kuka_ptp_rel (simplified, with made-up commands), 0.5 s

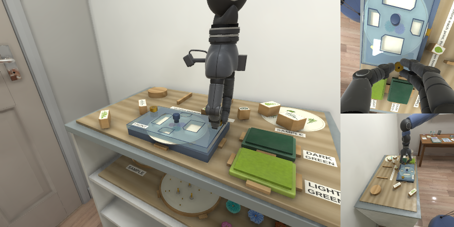R joints 84 60 -102 103 -74 -7 120, 693 -438 74, -1 0 -100, 97 22 -1, 11, tips 0 -17 175, 15 16 177, -15 17 177. Torso joints 812. Camera 321 -587 276, 70 57 -43, 61 -79 -5

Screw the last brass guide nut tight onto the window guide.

PTP_REL {A1 3.36, A2 -0.35, A3 -4.22, A4 0.04, A5 1.52, A6 1.24, A7 -50.71}
GRIP(0.0)
SET_thumb({thumb_x 0.0, thumb_y -2.5, thumb_z 0.9})
SET_index({index_x 0.0, index_y 1.3, index_z 0.2})
SET_middle({middle_x 0.0, middle_y 1.2, middle_z 0.2})
SET_torso({t1 -4.6})
